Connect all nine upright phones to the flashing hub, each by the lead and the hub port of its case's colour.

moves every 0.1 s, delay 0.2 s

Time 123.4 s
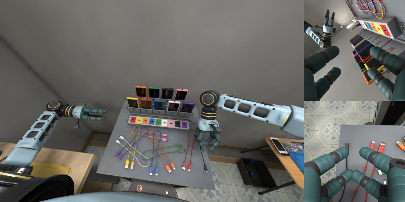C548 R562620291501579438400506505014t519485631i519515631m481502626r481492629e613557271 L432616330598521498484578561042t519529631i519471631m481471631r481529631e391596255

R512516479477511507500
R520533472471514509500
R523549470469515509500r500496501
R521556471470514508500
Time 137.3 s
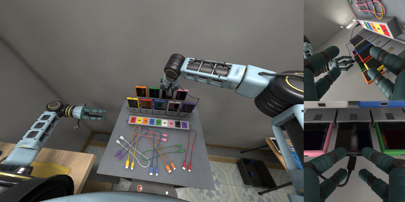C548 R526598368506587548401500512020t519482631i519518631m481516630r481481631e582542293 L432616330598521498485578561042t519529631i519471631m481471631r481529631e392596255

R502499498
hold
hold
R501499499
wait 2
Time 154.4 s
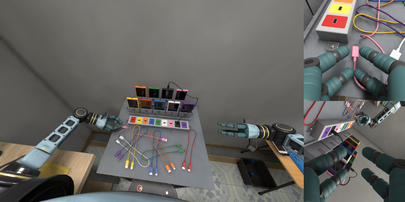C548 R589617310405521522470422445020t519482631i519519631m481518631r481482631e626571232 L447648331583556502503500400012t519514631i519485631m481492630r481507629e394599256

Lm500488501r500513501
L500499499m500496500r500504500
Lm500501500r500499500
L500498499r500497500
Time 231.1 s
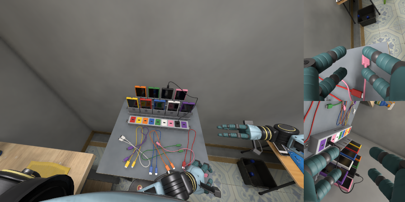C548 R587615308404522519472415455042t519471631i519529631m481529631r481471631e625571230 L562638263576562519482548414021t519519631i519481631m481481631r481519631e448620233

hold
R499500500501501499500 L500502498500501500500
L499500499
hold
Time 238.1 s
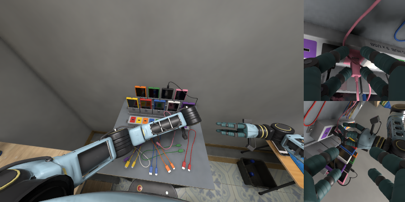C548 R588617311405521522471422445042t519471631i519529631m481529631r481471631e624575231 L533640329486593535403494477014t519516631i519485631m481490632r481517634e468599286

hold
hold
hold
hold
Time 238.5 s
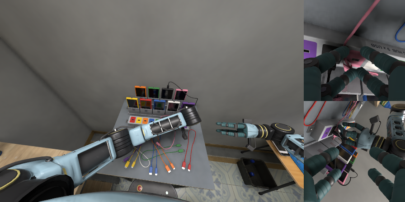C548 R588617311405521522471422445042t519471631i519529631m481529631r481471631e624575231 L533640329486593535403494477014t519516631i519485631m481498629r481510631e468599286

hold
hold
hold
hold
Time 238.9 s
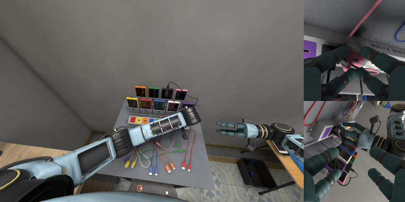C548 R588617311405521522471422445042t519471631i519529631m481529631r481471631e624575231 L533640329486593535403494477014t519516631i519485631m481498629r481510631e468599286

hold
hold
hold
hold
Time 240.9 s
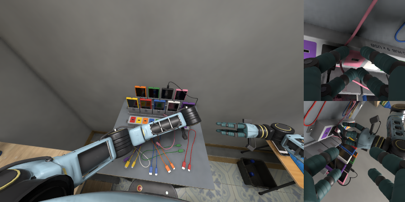C548 R588617311405521522471422445042t519471631i519529631m481529631r481471631e624575231 L533640329486593535403494477014t519516631i519485631m481498629r481510631e468599286

hold
L498493497t500504500i500494500m500479502r500511499
L497486496i500493500m500476502
L495477494i500495500m500479502r500510500
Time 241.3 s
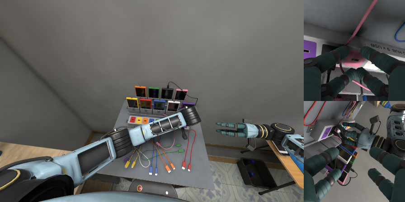C548 R588617311405521522471422445042t519471631i519529631m481529631r481471631e624575231 L533640329486593535403494477016t519516631i519484631m481496629r481510631e468599286

L492471494m500490501
L489468494m500498500
L488469496m500502500
L488473498m500503500e493492511
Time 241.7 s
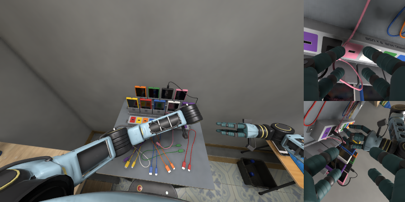C548 R588617311405521522471422445042t519471631i519529631m481529631r481471631e624575231 L531631327486593535403494477024t519520631i519480631m481477631r481520631e467599287

L489479500m500503500e492490514
Le494491512
L496494500
L498498499
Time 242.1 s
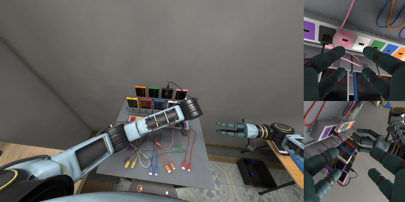C548 R588617311405521522471422445042t519471631i519529631m481529631r481471631e624575231 L528624327487593535403494477024t519520631i519479631m481479631r481520631e464596291

hold
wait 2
L497501503500497493500t500496500i500504500m500505500r500496500
L497503506500493486500
L496504509499488478500i500504500m500504500
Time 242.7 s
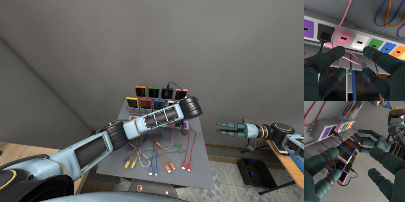C548 R588617311405521522471422445042t519471631i519529631m481529631r481471631e624575231 L528623327486593535403494477024t519519631i519480631m481480631r481520631e463596291

L497505510498485473500t500496499i500507498m500507498r500492498
L497505509496483470500t500487494i500521491m500521490r500478490
L498505509494482468500t500496498i500507497m500508497r500492497
L499505508492482468500t500503502i500496502m500495502r500505502
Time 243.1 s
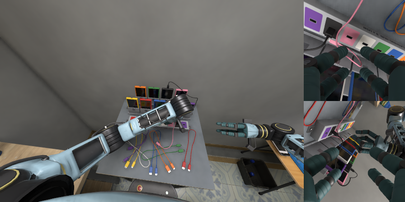C548 R588617311405521522471422445042t519471631i519529631m481529631r481471631e624575231 L527625330505594533408517464013t519514630i519486630m481486630r481514630e456602288

L499506508490482469500
L500507508488483469500
L500509508488484471500
L502510507490487477500t500501500
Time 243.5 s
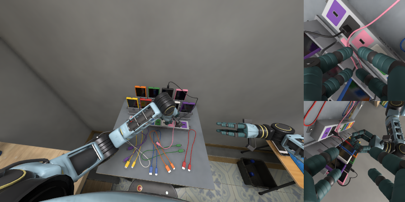C548 R588617311405521522471422445042t519471631i519529631m481529631r481471631e624575231 L528627333533590527429543444011t519514631i519487630m481487630r481513630e450610280

L503511505493492485500r500501500
L502508503496496492500
hold
hold
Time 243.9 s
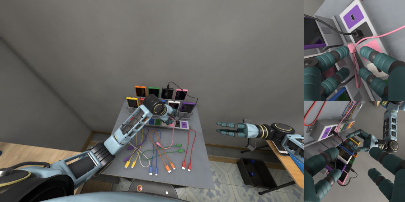C548 R588617311405521522471422445042t519471631i519529631m481529631r481471631e624575231 L530630335551583523450551430014t519515631i519485631m481485631r481515631e448613274

hold
hold
L501502500
L503505500
L505507501501500500500
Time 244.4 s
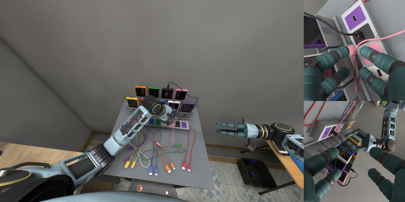C548 R588617311405521522471422445042t519471631i519529631m481529631r481471631e624575231 L530631335553582522451551429014t519515631i519485631m481485631r481515631e448613274

L505507501
L504506501
L503505501
hold
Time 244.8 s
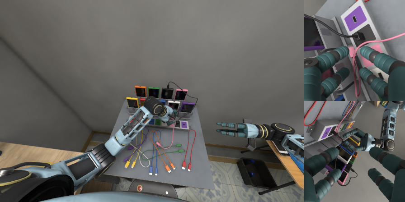C548 R588617311405521522471422445042t519471631i519529631m481529631r481471631e624575231 L532633336553582523451551429014t519515631i519485631m481485631r481515631e449613274

hold
hold
hold
Lm500514496r500486496
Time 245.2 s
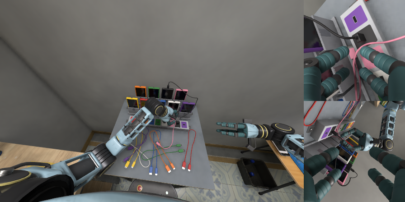C548 R588617311405521522471422445042t519471631i519529631m481529631r481471631e624575231 L532634336553582523451551429014t519515631i519485631m481485631r481515631e450613274

hold
hold
hold
hold
hold
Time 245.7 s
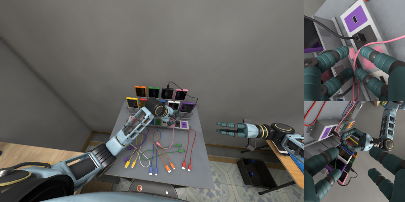C548 R588617311405521522471422445042t519471631i519529631m481529631r481471631e624575231 L532634336553582523451551429014t519515631i519485631m481492630r481509630e450613274

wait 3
L499492499498499500500
L499484499496499500500
L499473499492498500500
L499466499490498501500
L499463498487497501500
L500461496486497502500
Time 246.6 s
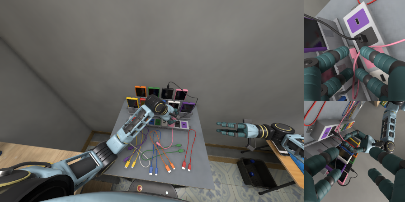C548 R588617311405521522471422445042t519471631i519529631m481529631r481471631e624575231 L532629336552583519453547426014t519515631i519485631m481492630r481509630e452611277

L500461494485497502500
L500461492485497502500e517478522
L501462490485497503500e510476525
L500463489485497503500e504473528
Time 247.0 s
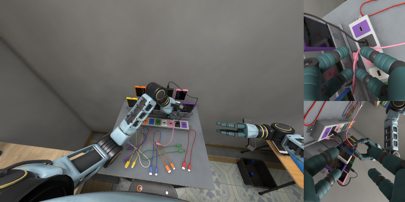C548 R588617311405521522471422445042t519471631i519529631m481529631r481471631e624575231 L533616335550586507454533418014t519515631i519485631m481492630r481509630e459605284

L501464486485496504500e501473528
L500466484485496504500e499473526
L501468479486497504500e498475523
L501471477487497503500e496478519
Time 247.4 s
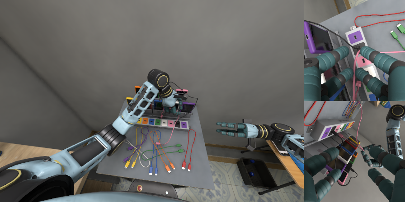C548 R588618311405521522471422445042t519471631i519529631m481529631r481471631e624575231 L533604331547588494457517411014t519515631i519485631m481492630r481509630e459597292

L501477477490498502500e495482515
L500484480493498502500e494487511
L499491487496499501500e496492507
Le498496504
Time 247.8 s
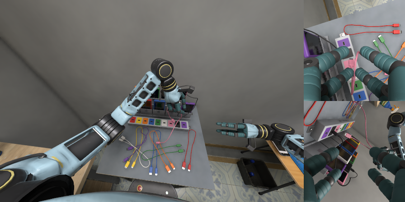C548 R588618311405521522471422445042t519471631i519529631m481529631r481471631e624575231 L534595323544589484460503408014t519515631i519485631m481492630r481509630e457591298

hold
hold
hold
hold
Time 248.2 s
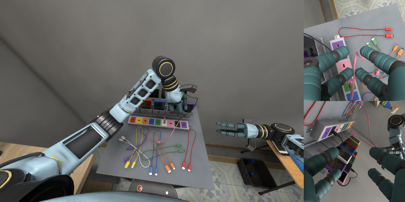C548 R588617311405521522471422445042t519471631i519529631m481529631r481471631e624575230 L534594321543588482461500408014t519515631i519485631m481492630r481509630e457590299

hold
hold
hold
hold
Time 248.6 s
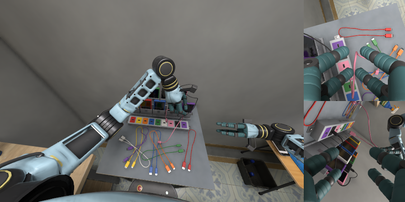C548 R588617311405521522471422445042t519471631i519529631m481529631r481471631e624575230 L534594321543588482461500408014t519515631i519485631m481492630r481509630e457590299

hold
hold
hold
hold
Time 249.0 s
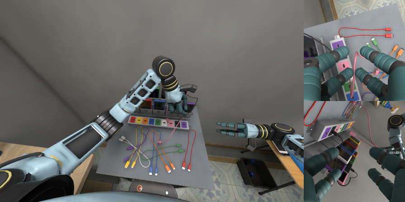C548 R588617311405521522471422445042t519471631i519529631m481529631r481471631e624575230 L534594321543588482461500408014t519515631i519485631m481492630r481509630e457590299

hold
hold
hold
hold
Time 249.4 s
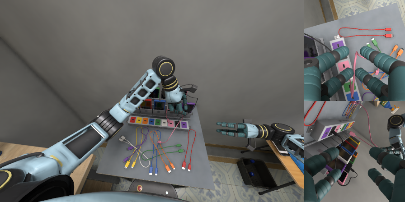C548 R588617311405521522471422445042t519471631i519529631m481529631r481471631e624575230 L534594321543588482461500408014t519515631i519485631m481492630r481509630e457590299

hold
L496503494500505500500e495497503
L492506489500511501500e488495506
L488511484501520502500e482492509
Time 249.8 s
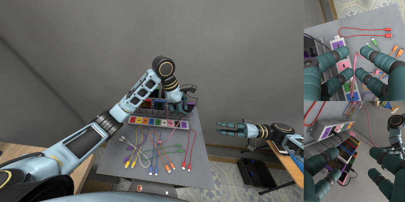C548 R588617311405521522471422445042t519471631i519529631m481529631r481471631e624575230 L534594321543588482460500408014t519515631i519485631m481492630r481509630e456590299

L486515482501526502500e480489511
L485519482501531501500e481487511
L485522483499532500500e482486510
L485526483498532500500e483486509
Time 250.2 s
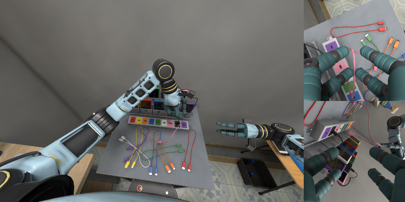C548 R588617311405521522471422445042t519471631i519529631m481529631r481471631e624575230 L531598316536589474441501420014t519515631i519485631m481492630r481509630e450587302

L486529483498531499500e486487508
L491529481498524499500e490492505
L498526478498516499500e496499501
L508521473498508499500
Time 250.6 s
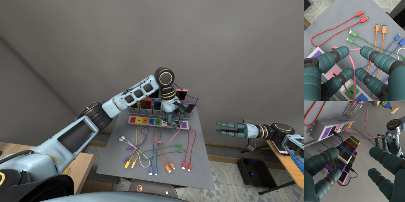C548 R588617311405521522471422445042t519471631i519529631m481529631r481471631e624575230 L526607310525589462416500446014t519515631i519485631m481492630r481509630e445583305

L515517469
L520515467499500499500
L522516467499498499500
L522518469498498499500
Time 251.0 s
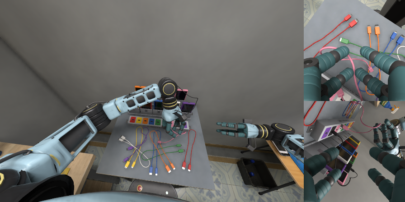C548 R588617311405521522471422445042t519471631i519529631m481529631r481471631e624575230 L529614301521588458411500455014t519515631i519485631m481492630r481509630e446585303

L522520470498498498500
L522523473498498498500
L521525474
L520528476499498499500
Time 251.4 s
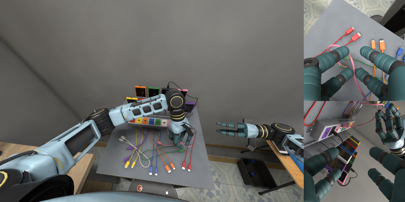C548 R588617311405521522471422445042t519471631i519529631m481529631r481471631e624575231 L537620291523587456412500453014t519515631i519485631m481492630r481509630e451590300

L518530477499498499500e514516484
L516532480498498499500
L514535483499498499500
L511537486499498499500
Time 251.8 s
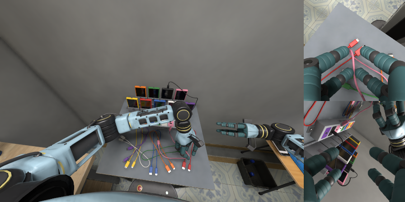C548 R588617311405521522471422445042t519471631i519529631m481529631r481471631e624575231 L544630284524586455412500452014t519515631i519485631m481492630r481509630e456595295

L508538489
L504531492
L501523496500499499500
L500513498
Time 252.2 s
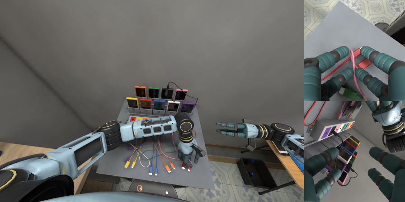C548 R588618311405521522471422445042t519471631i519529631m481529631r481471631e624575231 L548643279526585454413499450014t519515631i519485631m481492630r481509630e458599291

hold
hold
Lr500489495
Lr500483491
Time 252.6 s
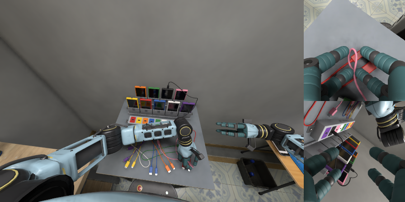C548 R588618311405521522471422445042t519471631i519529631m481529631r481471631e624575231 L548647279527585454414500450014t519515631i519485631m481492630r481509630e458600290

Lr500482490
Lr500489495
Lr500492496
Lr500493497
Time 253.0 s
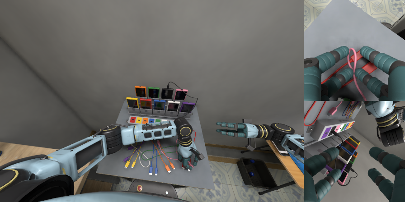C548 R588618311405521522471422445042t519471631i519529631m481529631r481471631e624575231 L548647279527585454414500450014t519515631i519485631m481491630r481508630e458600290

Lt500501500i500499500m500499499r500501499
Lt500513500i500487500m500477501r500524501
Li500486500m500473500r500528500
Lt500511500m500477501r500529500
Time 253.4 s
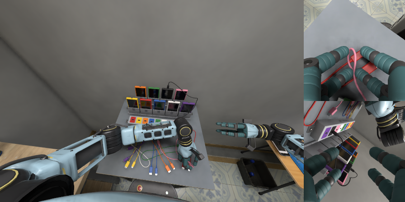C548 R588618311405521522471422445042t519471631i519529631m481529631r481471631e624575231 L548647279527585454414500450015t519516631i519484631m481491630r481509630e458600290

Lm500492500r500521499
Lm500501500r500513499
L500498500r500507499
L499488500m500501500r500504500
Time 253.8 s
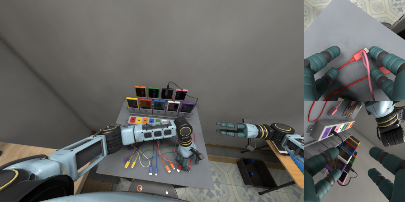C548 R588618311405521522471422445042t519471631i519529631m481529631r481471631e624575231 L548647279527585454414500450041t519529631i519471631m481468631r481538630e458600290

L499474500t500489497i500516496m500515497r500483499
L498458504502502495500t500479493i500531489m500530490r500464494
L497446510505506487500t500502500i500498500m500500501r500493501
L484447519508510478500i500488503r500500502
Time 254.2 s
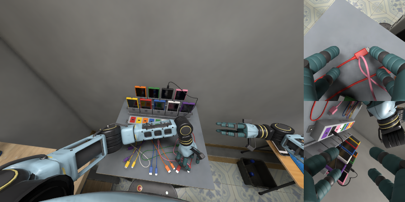C548 R588618311405521522471422445042t519471631i519529631m481529631r481471631e624575231 L548642279527585454414500450030t519524630i519477630m481475630r481536630e457599291

L466456528512513472500
L448469532514514470500
L437479532515513471500m500496500
L431487529515511473500
